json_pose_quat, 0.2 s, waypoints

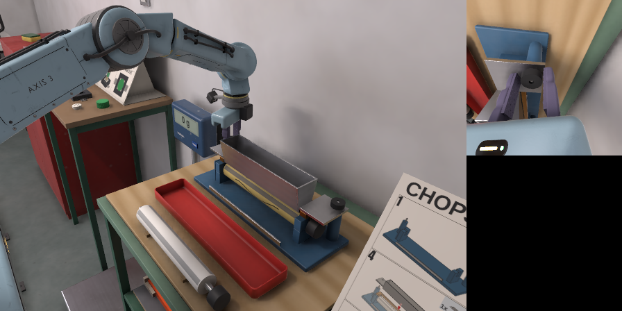R 738 179 116, 0 0 -100, 95 32 0, 35. Base. Camera 213 -495 533, 53 69 -49, 79 -61 1
{"arm": {"position": [0.738, 0.179, 0.116], "rotation": [0.000, 0.585, 0.811, 0.003], "gripper": 0.035}, "base": [0.000, 0.000, 0.000]}

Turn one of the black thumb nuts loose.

{"arm": {"position": [0.739, 0.171, 0.116], "rotation": [-0.001, 0.763, 0.647, 0.001]}}
